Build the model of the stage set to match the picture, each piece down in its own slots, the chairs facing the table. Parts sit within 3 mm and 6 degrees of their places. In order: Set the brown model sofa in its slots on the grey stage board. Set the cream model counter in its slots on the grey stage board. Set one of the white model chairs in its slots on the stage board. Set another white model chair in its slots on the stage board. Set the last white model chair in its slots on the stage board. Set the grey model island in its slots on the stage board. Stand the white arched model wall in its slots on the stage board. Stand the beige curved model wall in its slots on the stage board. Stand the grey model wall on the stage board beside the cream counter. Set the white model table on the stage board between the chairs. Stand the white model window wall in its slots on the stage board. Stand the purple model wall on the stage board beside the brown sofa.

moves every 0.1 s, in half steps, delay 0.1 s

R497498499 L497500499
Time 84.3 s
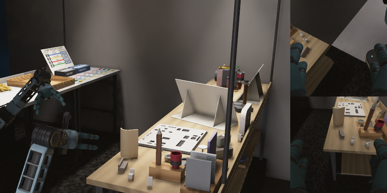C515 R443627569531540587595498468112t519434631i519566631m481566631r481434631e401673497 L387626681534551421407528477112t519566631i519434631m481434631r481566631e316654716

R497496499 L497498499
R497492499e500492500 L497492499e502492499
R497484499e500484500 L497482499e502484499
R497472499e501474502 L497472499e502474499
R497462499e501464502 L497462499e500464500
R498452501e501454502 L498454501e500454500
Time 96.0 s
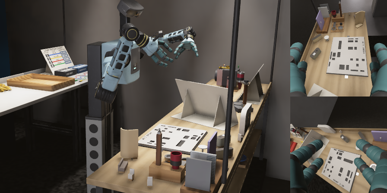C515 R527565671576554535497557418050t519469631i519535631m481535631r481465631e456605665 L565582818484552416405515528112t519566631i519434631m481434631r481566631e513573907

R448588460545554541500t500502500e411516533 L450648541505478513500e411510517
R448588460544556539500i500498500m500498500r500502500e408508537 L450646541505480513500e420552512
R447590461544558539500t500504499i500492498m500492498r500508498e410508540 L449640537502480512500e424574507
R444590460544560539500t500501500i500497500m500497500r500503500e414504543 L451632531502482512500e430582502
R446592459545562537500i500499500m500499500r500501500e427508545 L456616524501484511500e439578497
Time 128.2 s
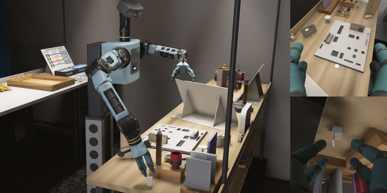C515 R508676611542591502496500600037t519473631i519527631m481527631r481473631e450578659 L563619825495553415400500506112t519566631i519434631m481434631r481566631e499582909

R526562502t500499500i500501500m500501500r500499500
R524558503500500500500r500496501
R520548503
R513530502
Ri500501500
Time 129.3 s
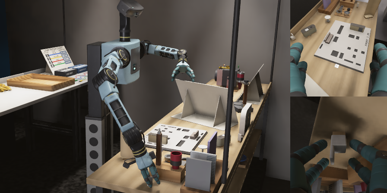C515 R513688611542591502495500600032t519476631i519524631m481524631r481476631e457590660 L563619825495553415400500506112t519566631i519434631m481434631r481566631e499582909

Rt500503500i500498500m500497500r500502500
Rt500507497i500487495m500488496r500513495
Rt500518491i500471485m500474486r500526485
Rt500527485i500460473m500463475r500538474
Ri500461474m500472480r500528480
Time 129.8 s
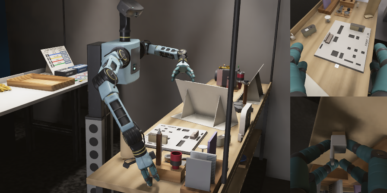C515 R513688611542591502495500600017t519484630i519517630m481506626r481495626e457590660 L563619825495553415400500506112t519566631i519434631m481434631r481566631e499582909

R496494502t500526487i500460474m500474482r500526482
R494478501t500525487
R491456500i500460473
R487426501
R480398502
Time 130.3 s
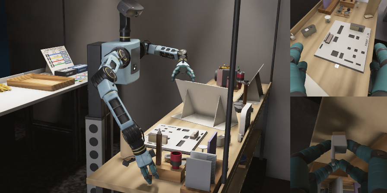C515 R512684611542591502496500600016t519484629i519517630m481506626r481496626e456588659 L563619825495553415400500506112t519566631i519434631m481434631r481566631e499582909

R475372500
R473354501
R472350504502496499500e437418519
R474352512502488499500e442426523
R480362529503476501500
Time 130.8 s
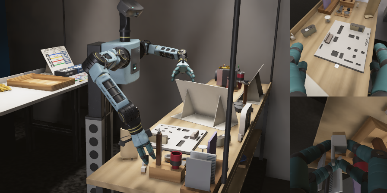C515 R508660611542591501495501600016t519485629i519517630m481506626r481496626e445571660 L563619825495553415400500506112t519566631i519434631m481434631r481566631e499582909

R486370553504462503500
R493378579502450504500
R499384598502444504500
R504396619502440504500
R507410633505438504500
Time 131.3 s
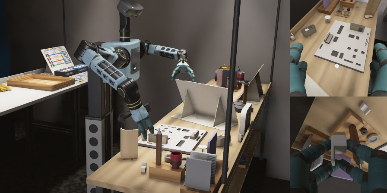C515 R506636623538592512470500595016t519485629i519517630m481506626r481496626e436559666 L563619825495553415400500506112t519566631i519434631m481434631r481566631e500582909

R511430645505436504500
R515448652506438506500
R518468657503438505500e484490513
R520486660503438505500e496496505
R521502659503436505500e506504494
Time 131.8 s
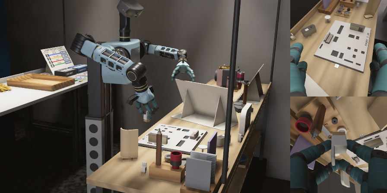C515 R509625651527593526435498576016t519485629i519517630m481506626r481496626e431551671 L563619825495553415400500506112t519566631i519434631m481434631r481566631e500582909

R522516661503436505500e518514483
R524528660503438505500
R525536657502438504500
R527542657502438504500
R526546655502438504500
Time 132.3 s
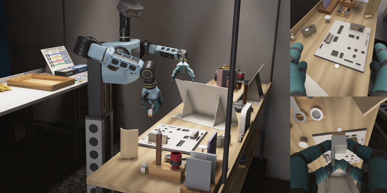C515 R513629681511593535410494544016t519485629i519517630m481506626r481496626e434554669 L563619825495553415400500506112t519566631i519434631m481434631r481566631e500582909

R527550654501438502500
R526552652501440502500
R526552652500440500500
R526554652500440500500
R526554652498440501500t500524488i500459472e643682515
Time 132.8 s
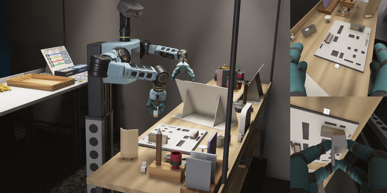C515 R518639710493593536400491504016t519485629i519517630m481506626r481496626e451573659 L563619825495553415400500506112t519566631i519434631m481434631r481566631e499582909

R526556652497440499500e649672544
R527554654497440499500
R526556655496440497500
R526556655496440497500
R525556653496440497500
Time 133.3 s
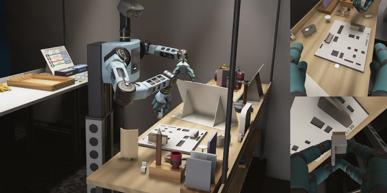C515 R523650738479593529407490466016t519484629i519517630m481506626r481496626e479606667 L563619825495553415400500506112t519566631i519434631m481434631r481566631e499582909

R525556653496440497500
R522556652496440497500
R522560652496440497500
R520562649496440497500
R520566644498442496500
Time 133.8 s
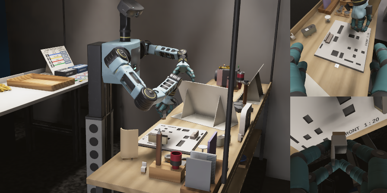C515 R528662767470594516428488432016t519484629i519517630m481506626r481496626e503619691 L563619825495553415400500506112t519566631i519434631m481434631r481566631e499582909

R519568634498444496500
R516572612498448496500
R511572587498456496500
R507568553500468496500
R504560528
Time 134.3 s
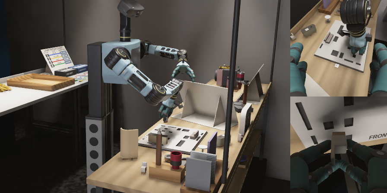C515 R532675790466594502455486412016t519484629i519517630m481506626r481496626e515620719 L563619825495553415400500506112t519566631i519434631m481434631r481566631e499582909

R500542509503492496500
hold
hold
R497504499
hold
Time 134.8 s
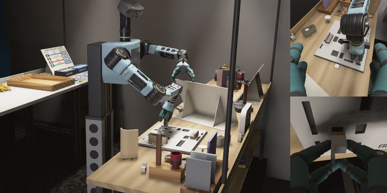C515 R532682792468595501460487409016t519484629i519517630m481506626r481496626e515621724 L563619825495553415400500506112t519566631i519434631m481434631r481566631e499582909

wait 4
R498500496
hold
hold
hold
R497498499500498500500
R497504499496498502500
R499508498496496505500
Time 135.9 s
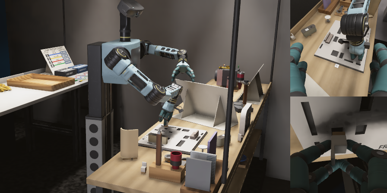C515 R532682792468595501460488409016t519484629i519517630m481506626r481496626e515621724 L563619825495553415400500506112t519566631i519434631m481434631r481566631e499582909

R499512498494496506500
R499512498
R497512499496498502500
hold
R496506502
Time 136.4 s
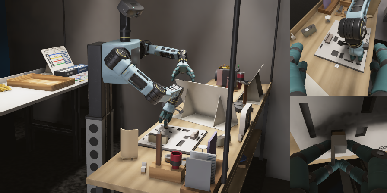C515 R532684792465594498463484409016t519484629i519517630m481506626r481496626e516620727 L563619825495553415400500506112t519566631i519434631m481434631r481566631e499582909

R496502505
Rt500524489i500459471
R496502502503500501500
R497504499508500502500
R499506494517500507500
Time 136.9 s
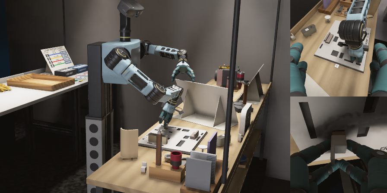C515 R532685793465594497463483409016t519484629i519516630m481506626r481496626e515621728 L563619825495553415400500506112t519566631i519434631m481434631r481566631e499582909

R501506490524500510500
R501510490525500509500
R501512490523500508500
hold
R499506494
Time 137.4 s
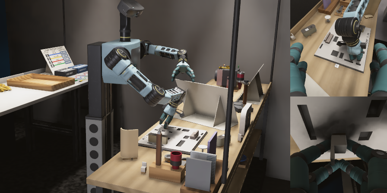C515 R532686792461592509463493407016t519484630i519516630m481506626r481496626e514622723 L563619825495553415400500506112t519566631i519434631m481434631r481566631e499582909

hold
hold
hold
Rt500520491i500465478m500478486r500521486
R497500499t500508497i500485494m500491495r500509495
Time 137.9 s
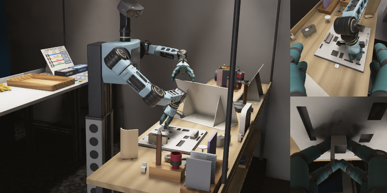C515 R532687791460591512463496407016t518484630i519516630m481506626r481496626e513623722 L563619825495553415400500506112t519566631i519434631m481434631r481566631e499582909

Rt500499500i500501500m500501500r500499500
Rt500497500i500503500m500503500r500497500
Rt500495500i500504500m500504500r500495500
R497496499t500490501i500507500m500512502r500486503
R503482496t500488502i500507500m500514504r500485504
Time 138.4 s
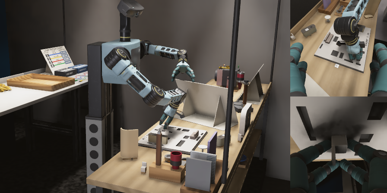C515 R532687791460591512463496407023t518481629i519521631m481510627r481492626e513623722 L563619825495553415400500506112t519566631i519434631m481434631r481566631e499582909

R511462494t500488502i500505500m500513504r500486504
R521442488497502499500t500497501i500502500m500509502r500491502
R527428483495508498500t500502500m500505501r500494501e514480488
R534428463488522495500t500504500
R539434438482538492500m500502501
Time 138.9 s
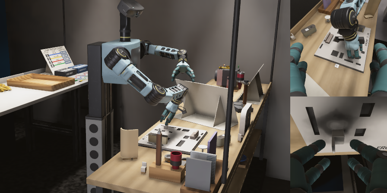C515 R536678790461591512461495408038t518472631i519526631m481524631r481476630e515620720 L563619825495553415400500506112t519566631i519434631m481434631r481566631e499582909

R545446407475552488500
R548456384472562486500m500501500
R547466369471568484500
R543474362472572481500
R537478359474574482500
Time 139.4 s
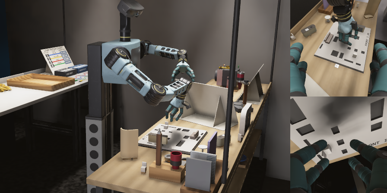C515 R545669772472596509431487429036t518474631i519526631m481526631r481475631e515617707 L563619825495553415400500506112t519566631i519434631m481434631r481566631e499582909

R530482356476574481500
R520484354480574479500
R512488352482574480500
R503490352484574479500
R495492350486576478500
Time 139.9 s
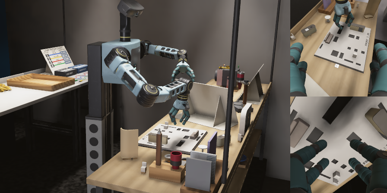C515 R551666744489599505404491473036t518474631i519526631m481526631r481475631e506613688 L563619825495553415400500506112t519566631i519434631m481434631r481566631e499582909

R484494351488576479500
R474494352490576478500
R463496354494576476500
R454496359495574475500
R442498361498574476500
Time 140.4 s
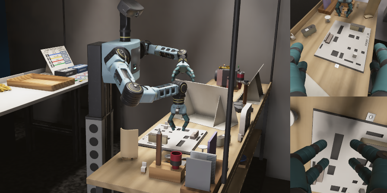C515 R548665716505600500403505523036t518474631i519526631m481526631r481475631e487608671 L563619825495553415400500506112t519566631i519434631m481434631r481566631e499582909

R433498366500574475500
R424500370504574475500
R419500373506574474500
R413502379510572472500
R406504383511572471500
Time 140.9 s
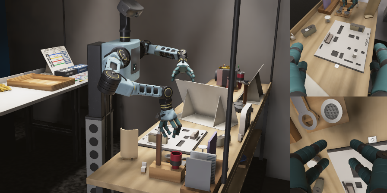C515 R535665690521598495428519566036t518474631i519526631m481526631r481475631e461592660 L563619825495553415400500506112t519566631i519434631m481434631r481566631e499582909

R401504386513572470500
R396506390516572471500
R394506394519570469500
R392510395521570468500
R390512399524568469500
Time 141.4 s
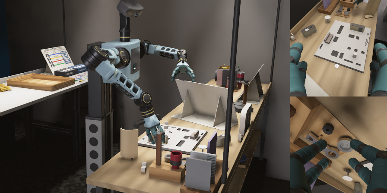C515 R518666668537592490471522593036t518474631i519526631m481526631r481475631e445564661 L563619825495553415400500506112t519566631i519434631m481434631r481566631e499582909

R390518403526566468500e415486540
R398524410525560470500e408514539
R412530423526554472500e416538535
R437538439521544477500
R462540455517534481500
